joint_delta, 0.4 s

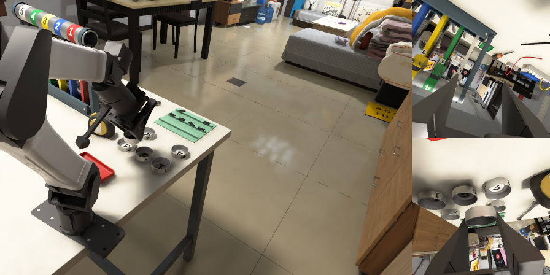R joints 18 -29 142 31 105 20, 304 -252 71, 61 -7 -79, 11 99 0, 49. L joints -27 -62 141 44 60 1, 258 305 176, 87 -11 -47, -2 96 -28, 75. Camera -192 -645 511, 77 29 -56, 43 -89 14

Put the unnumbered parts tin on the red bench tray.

R719384549632614682496
